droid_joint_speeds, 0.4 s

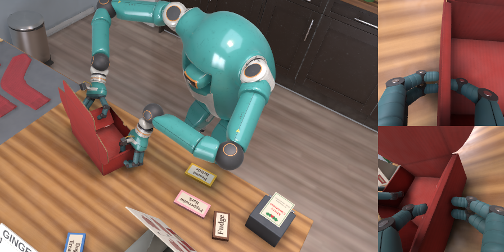R joints 72 76 -63 117 56 -25 149, 552 -128 42, 52 61 -59, 40 -79 -47, 39, tips 0 -31 130, 12 25 130, -12 25 129. L joints 86 52 -63 112 -130 83 -13, 549 100 14, 44 -5 -90, -3 -100 4, 4, tips 0 12 128, 12 -10 129, -12 -10 129. Torso joints 392. Base. Camera 1001 818 1128, -50 -48 -72, -77 63 12

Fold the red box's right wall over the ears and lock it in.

[-0.28, -0.16, 0.22, 0.02, -0.52, -0.19, 0.24, 0.72, 0.000, 0.000, 0.000, 0.000, 0.000, 0.000, 0.000, 0.000, 0.000, 0.00, 0.00, 0.00, 0.00, 0.00, 0.00, 0.00, 1.00, 0.000, 0.000, 0.000, 0.000, 0.000, 0.000, 0.000, 0.000, 0.000, 0.000, 0.000, 0.000, 0.000]
